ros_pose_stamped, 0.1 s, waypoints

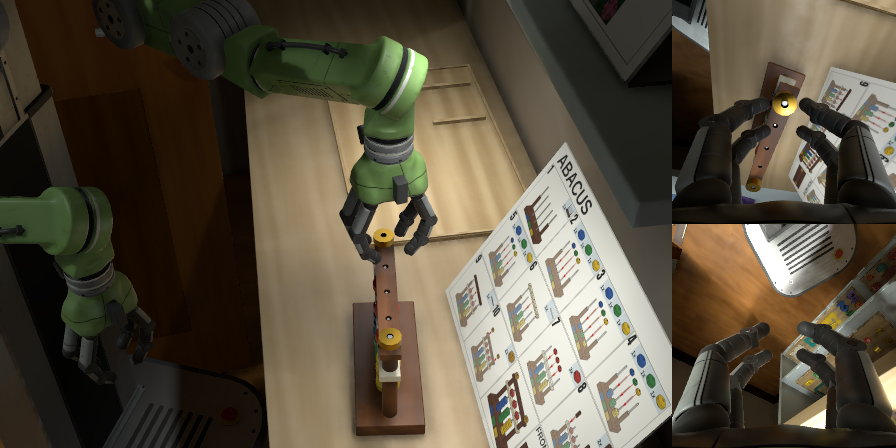R 168 -186 42, 0 0 -100, 46 89 0, 30, tips 18 -23 146, 18 23 147, -18 23 147, -18 -23 147. L 509 -10 180, 0 0 -100, 82 57 0, 33, tips 19 24 147, 18 -25 147, -18 -24 146, -18 24 146. Base. Camera 721 -855 982, -24 71 -66, 96 29 -4
right_pose: {position: {x: 0.1681, y: -0.1857, z: 0.0422}, orientation: {x: 0.235, y: 0.972, z: 0.000, w: 0.000}}
right_gripper: {position: 0.0296}
right_thumb: {thumb_x: 0.0184, thumb_y: -0.0229, thumb_z: 0.1464}
right_index: {index_x: 0.0184, index_y: 0.0227, index_z: 0.1467}
right_middle: {middle_x: -0.0184, middle_y: 0.0227, middle_z: 0.1467}
right_ring: {ring_x: -0.0184, ring_y: -0.0228, ring_z: 0.1467}
left_pose: {position: {x: 0.5088, y: -0.0095, z: 0.1804}, orientation: {x: -0.466, y: -0.885, z: 0.001, w: 0.001}}
left_gripper: {position: 0.0326}
left_thumb: {thumb_x: 0.0190, thumb_y: 0.0240, thumb_z: 0.1465}
left_index: {index_x: 0.0184, index_y: -0.0246, index_z: 0.1468}
left_middle: {middle_x: -0.0184, middle_y: -0.0237, middle_z: 0.1463}
left_ring: {ring_x: -0.0184, ring_y: 0.0237, ring_z: 0.1465}
base: {forward: 0.0000, left: 0.0000, turn_left: 0.000}

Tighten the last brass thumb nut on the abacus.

right_pose: {position: {x: 0.1682, y: -0.1853, z: 0.0422}, orientation: {x: 0.232, y: 0.973, z: 0.000, w: 0.001}}
right_gripper: {position: 0.0301}
right_thumb: {thumb_x: 0.0184, thumb_y: -0.0234, thumb_z: 0.1467}
right_index: {index_x: 0.0184, index_y: 0.0234, index_z: 0.1469}
right_middle: {middle_x: -0.0184, middle_y: 0.0234, middle_z: 0.1469}
right_ring: {ring_x: -0.0184, ring_y: -0.0234, ring_z: 0.1469}
left_pose: {position: {x: 0.5164, y: 0.0013, z: 0.1801}, orientation: {x: -0.108, y: -0.994, z: -0.002, w: -0.001}}
left_gripper: {position: 0.0324}
left_thumb: {thumb_x: 0.0180, thumb_y: 0.0250, thumb_z: 0.1465}
left_index: {index_x: 0.0184, index_y: -0.0245, index_z: 0.1468}
left_middle: {middle_x: -0.0184, middle_y: -0.0239, middle_z: 0.1464}
left_ring: {ring_x: -0.0184, ring_y: 0.0238, ring_z: 0.1466}
base: {forward: 0.0003, left: 0.0004, turn_left: 0.000}
